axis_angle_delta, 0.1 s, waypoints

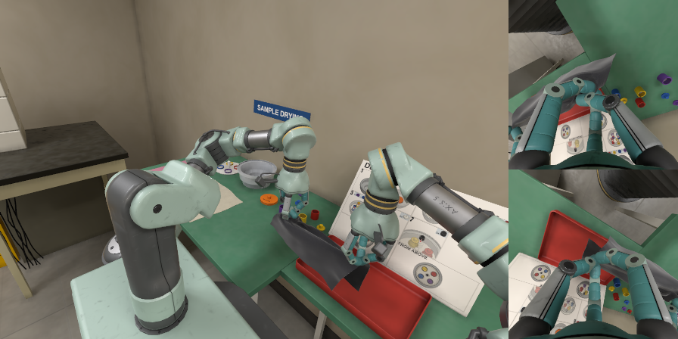R 437 -95 190, 0 0 -100, -1 100 0, 5, tips 0 4 144, 10 6 140, -12 11 145. L 437 130 188, 0 0 -100, 0 100 0, 8, tips 0 -21 132, 9 0 139, -6 2 137. Base. Camera -31 -244 616, 59 68 -44, 76 -65 3

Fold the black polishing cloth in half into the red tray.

right position: 0.1 -0.3 -0.1; rotation: 0.72 0.35 -0.60 0.2; gripper: 1.3; thumb: 0.0 1.9 -1.5; index: -1.3 -0.8 -0.8; middle: 2.7 -1.8 -2.0
left position: 0.1 -0.2 0.0; rotation: 0.25 -0.97 0.00 0.6; gripper: 0.5; thumb: 0.0 0.1 0.1; index: -1.4 0.3 -0.9; middle: 1.1 0.1 -0.6
base: -1.9 6.7 -0.1
